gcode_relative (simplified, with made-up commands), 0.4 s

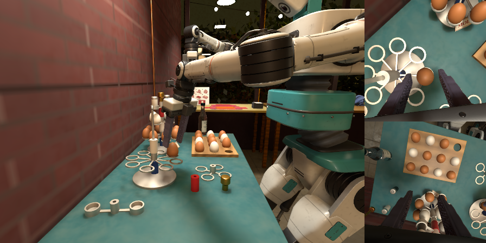R 441 -280 308, 0 0 -100, 0 100 0, 56. L 522 24 121, 21 -19 -96, -67 -74 0, 59. Base. Camera 483 698 339, 1 -98 -21, -100 0 -1

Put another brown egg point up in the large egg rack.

T2 G91 G1 X-46.1 Y-49.8 Z26.6 A-6.6 B-7.2 C3.1 S59.4
